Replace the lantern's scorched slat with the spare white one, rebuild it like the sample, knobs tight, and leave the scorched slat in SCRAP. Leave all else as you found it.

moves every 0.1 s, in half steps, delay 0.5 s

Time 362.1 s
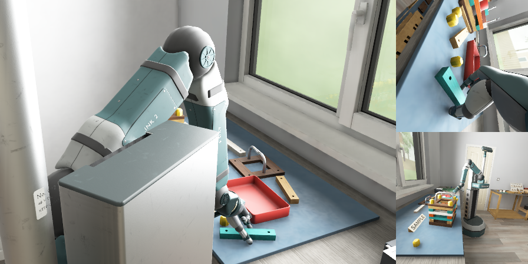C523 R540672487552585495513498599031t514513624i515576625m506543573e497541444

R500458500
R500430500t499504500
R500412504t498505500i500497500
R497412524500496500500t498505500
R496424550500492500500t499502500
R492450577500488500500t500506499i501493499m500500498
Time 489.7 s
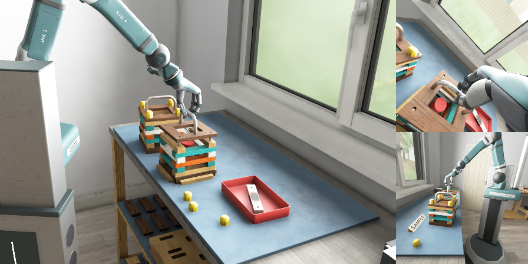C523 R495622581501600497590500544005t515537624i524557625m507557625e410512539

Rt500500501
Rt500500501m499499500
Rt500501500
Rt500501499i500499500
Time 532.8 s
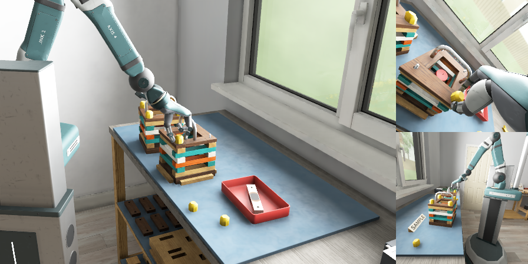C523 R489635562511599489589495546014t515525624i515566625m506543574e411512536

R500498488572592511500t502507499i500495499m500500501
R498500488566578500500t503497501i496504500
R501498497513516499500t504495501i497506500m500500502
R503496505457450501500
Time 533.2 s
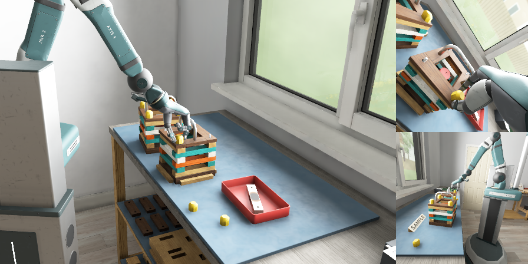C523 R489635562509599491590495543011t514527624i516564625m506543573e411512536

R503496510433416494500t501497500i498502500m500500501
R498498513430408484500
R492502511434408470500
R490504510441416464500
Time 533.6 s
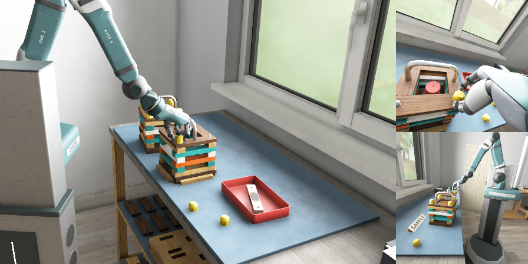C523 R489636562509594532599496484013t513527624i517566625m506543573e412512535

R492502507463448475500
Ri500501500
Rt500501500
R499500503500500500500
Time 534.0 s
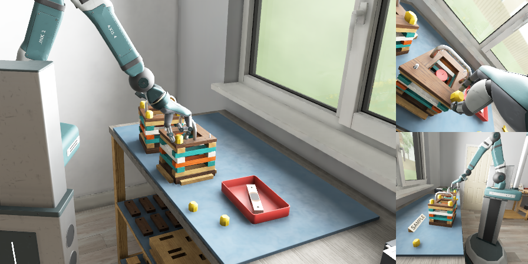C523 R489635562511599489589495546018t515523625i515569625m506543574e411512536

hold
R500500500t500506500i500495500
Ri500490500
R500500500505506504500t500501499i500495500
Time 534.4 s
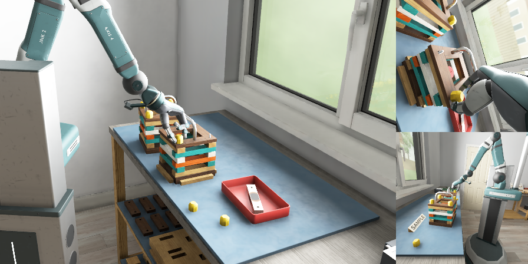C523 R489635562531592475569496572018t515523624i515569625m506543574e411512537

R505500497527536520500t501508498i501496498m500500499
R508498493549570535500t502520494i502486494m500500497
R509498491561588533500t503530490i504476490
R505498488567592523500t503522493i503481493
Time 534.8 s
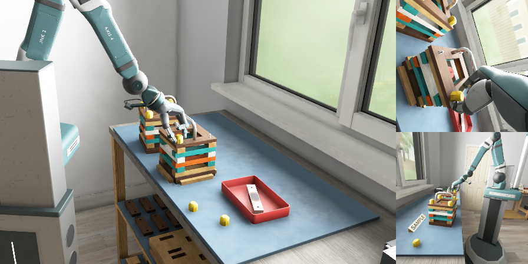C523 R489635562531591475569496572015t515525625i515567625m506543574e411512537

R502498487571592509500t501506499i501494499m500500501
R499498487565578498500t501497500i500502500m500500502
R500498496512516498500t501496500i500503500
R503496505457450501500t502497500
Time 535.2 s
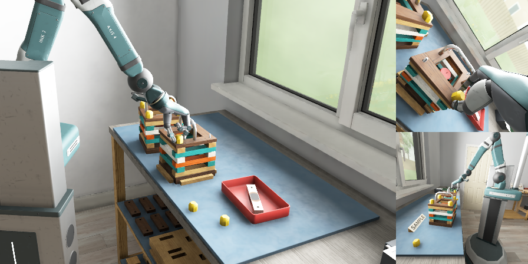C523 R489636562509599491590496543011t514528624i515564624m507543573e411512536

R502496512431416495500
R498498513430408484500t501505501i499497501m500500501
R492502511434408470500t501506499i500499500
R491502509445422466500t502517496i502487497m500500498
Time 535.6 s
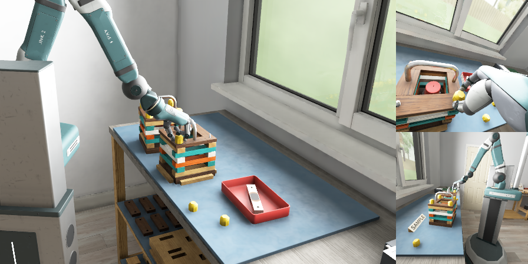C523 R489636562509594532599496485013t513527624i515566625m507543573e413512535

R497500504490484494500t503526491i504478491m500500497
R507498496536552524500i504478491m500500497
R510496492560586531500t503527490i504476490m500500497
R506496490568594524500t502521493i502482493
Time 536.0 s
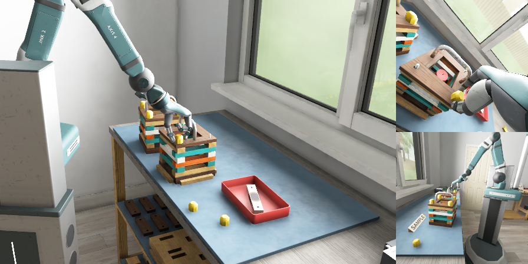C523 R489635562511599489589495546015t515525625i515566625m507543574e412512536

R500498488574594510500t502507498i499494498m500500501
R500500488566580500500t503498500i498501500
R501496497515518499500t504497500i499502500
R503496505459452500500
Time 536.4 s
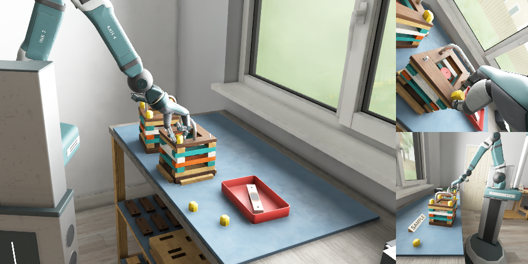C523 R489636562510599491590495544010t514528624i517563624m507543571e412512536

R501496511433418494500
R498498513431408486500t501500501i499497501m499500503
R494502510434408472500t500504500i499499500
R491504509445422466500t501516496i501487496m500500499
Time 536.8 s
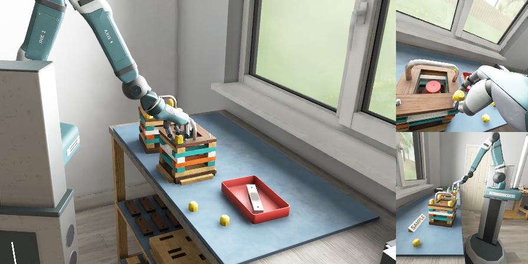C523 R489636562509594532599496485012t512527624i517565625m507543571e413512535

R497500504489484492500t503527491i504477491m500500497
R507498496536552524500t502529489i504475489
R509496491561586533500t503530489i504474489m500500497
R506496490568594524500t502522493i503480493
